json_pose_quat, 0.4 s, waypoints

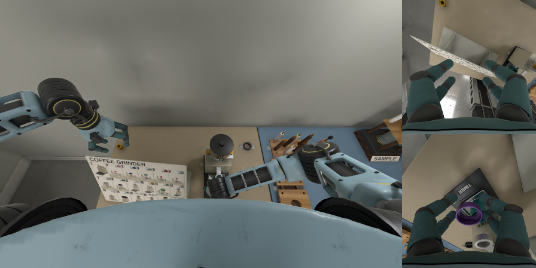R 203 -70 840, 7 -5 -100, 61 79 0, 36, tips 19 -27 130, 19 25 130, -19 32 131, -19 -32 131. L 333 297 1124, 0 0 -100, 34 -94 0, 53, tips 18 35 131, 19 -35 131, -19 -34 131, -19 35 131. Base. Head 0 62. Camera 117 1 1591, 47 0 -88, 0 -100 0
{"right": {"position": [0.203, -0.070, 0.840], "rotation": [0.039, 0.324, 0.945, -0.014], "gripper": 0.036, "thumb": [0.019, -0.027, 0.130], "index": [0.019, 0.025, 0.130], "middle": [-0.019, 0.032, 0.131], "ring": [-0.019, -0.032, 0.131]}, "left": {"position": [0.333, 0.297, 1.124], "rotation": [0.000, 0.985, 0.171, -0.001], "gripper": 0.053, "thumb": [0.018, 0.035, 0.131], "index": [0.019, -0.035, 0.131], "middle": [-0.019, -0.034, 0.131], "ring": [-0.019, 0.035, 0.131]}, "base": [0.000, 0.000, 0.000], "head": [-0.001, 1.080]}

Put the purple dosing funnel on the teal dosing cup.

{"right": {"position": [0.245, -0.072, 0.829], "rotation": [0.040, 0.323, 0.945, -0.013], "index": [0.019, 0.024, 0.129], "middle": [-0.019, 0.024, 0.130], "ring": [-0.019, -0.024, 0.129]}, "left": {"rotation": [-0.001, 0.985, 0.171, 0.000], "gripper": 0.055, "middle": [-0.019, -0.035, 0.131]}, "head": [-0.003, 1.080]}
